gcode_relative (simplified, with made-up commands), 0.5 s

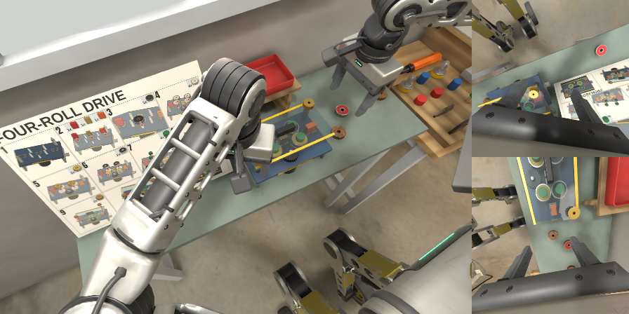R 414 -119 188, 1 0 -100, 100 -4 1, 76. L 393 176 195, 1 0 -100, 64 77 1, 85. Camera 211 267 624, 42 -20 -89, -51 -86 -4

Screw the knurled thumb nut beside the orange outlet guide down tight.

T1 G91 G1 X-66.6 Y-39.9 Z18.8 A0.2 B0.2 C11.8 S91.3
T2 G91 G1 X-12.3 Y34.0 Z13.6 A-0.3 B-0.2 C7.7 S90.0
